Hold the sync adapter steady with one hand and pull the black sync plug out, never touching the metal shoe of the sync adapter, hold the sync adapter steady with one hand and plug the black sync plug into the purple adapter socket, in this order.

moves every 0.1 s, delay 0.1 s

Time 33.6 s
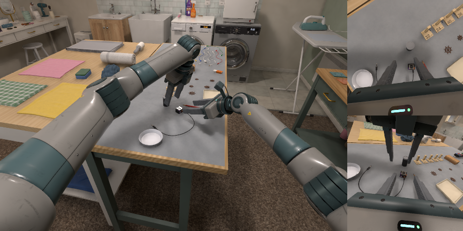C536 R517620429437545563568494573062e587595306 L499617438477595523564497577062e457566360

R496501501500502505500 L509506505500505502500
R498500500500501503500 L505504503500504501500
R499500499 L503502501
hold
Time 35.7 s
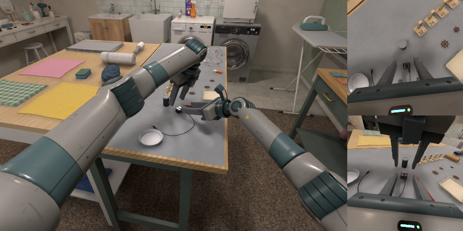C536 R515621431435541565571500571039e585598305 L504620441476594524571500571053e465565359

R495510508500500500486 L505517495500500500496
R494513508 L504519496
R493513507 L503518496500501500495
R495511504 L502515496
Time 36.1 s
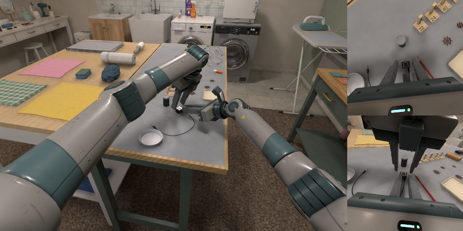C536 R514625434435540565571500571020e580598307 L505625440476594524571500571044e466568358

R495509502500501500500 L501512496
R497506501 L501507497
R498503500 L501504498
hold
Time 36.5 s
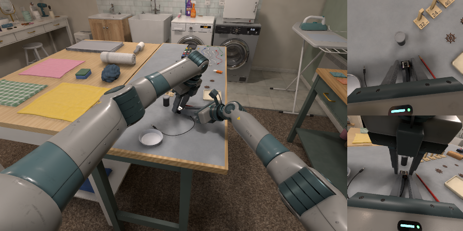C536 R512629435436540565571500570020e575598308 L506630439476594525571500570044e465571358

L500500498
hold
L500499498500500500460
L500499498500500500460
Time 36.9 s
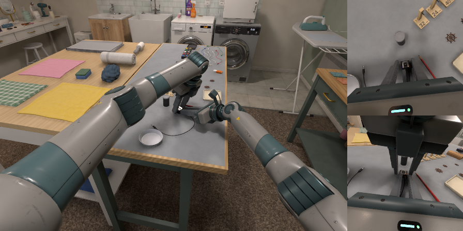C536 R512629436436540565571500570020e574598308 L506630439476594525571500570039e465572358

L500499498500500500471
hold
R501498498500500500480
hold
hold
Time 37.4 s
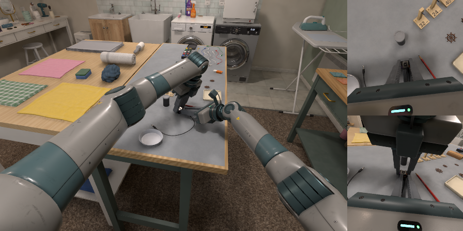C536 R512629436436541565571500570006e574597308 L506630439476594524571500570029e465572358

hold
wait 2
R501498497
R502498496
R503498495 L499498498
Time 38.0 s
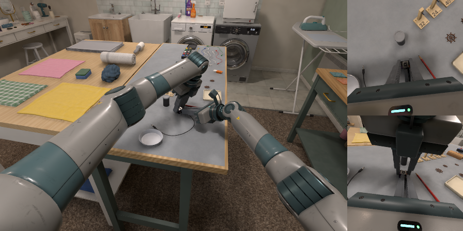C536 R512629436436541565571501570006e574597308 L506630439476594524571500570029e465572358

R504498494
R506498492
R508498491 L499499499501499501500
R508498490
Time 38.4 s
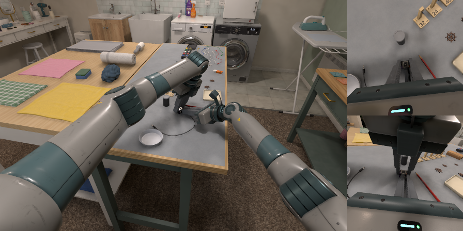C536 R513629434436540565571500570006e575598307 L506630439476594524571500570029e465572358

R506498492
R503499492
R499499492
R495499492
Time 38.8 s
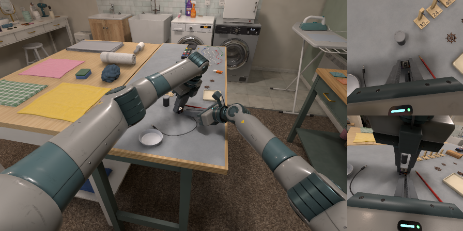C536 R515629432436541565571500570006e580600306 L505630439475594525571500571029e466572358

R493498493
R493498495
R493498496
R494498498
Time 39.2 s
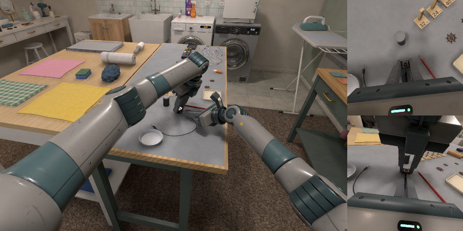C536 R512629431436541565571500570006e581601305 L505630439475594525571500571029e466572358

R495499499
hold
R499498498
hold
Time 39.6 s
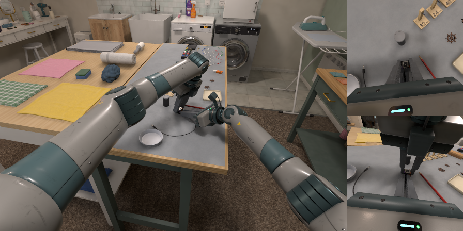C536 R511629431436541565571500570006e580601305 L506630439476594525571500571029e466572358

hold
hold
R499498499
R498498501
R497498501
